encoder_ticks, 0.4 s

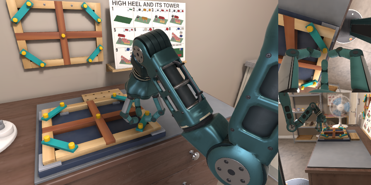R joints 3 -3 138 -23 -100 -154, 361 -55 80, 0 0 -100, -77 64 0, 23, tips 0 -20 136, 17 10 136, -17 10 136. Torso joints 738. Base. Camera 102 296 386, 55 -71 -44, -78 -62 3
2077,2015,3617,1784,906,291,23,0,-20,136,17,10,136,-17,10,136,738,0,0,2048

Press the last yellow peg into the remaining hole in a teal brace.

2077,2028,3630,1782,880,280,24,0,-20,136,18,11,136,-19,10,136,738,0,0,2048
